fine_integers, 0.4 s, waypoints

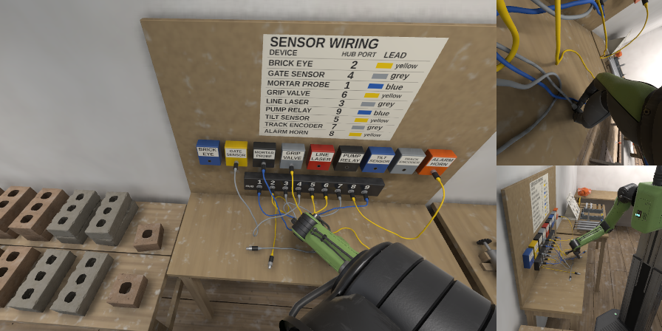R 204 -463 834, -40 10 -91, -28 -96 2, 1, tips 14 36 123, 16 60 124, 7 43 70, -10 40 61. Base. Head -34 46. Camera 116 -46 1625, 58 -39 -72, -56 -83 0
20394,-46263,83363,-29964,4393,6574,121,1448,3554,12258,1555,6024,12397,656,4327,6958,-991,4034,6128,0,0,0,-5989,8001

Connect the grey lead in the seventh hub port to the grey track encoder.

20300,-46163,85220,-30147,4329,6788,0,1602,4432,12047,1719,5055,12160,662,4352,6458,-992,4097,5774,-1,0,4,-5987,8000
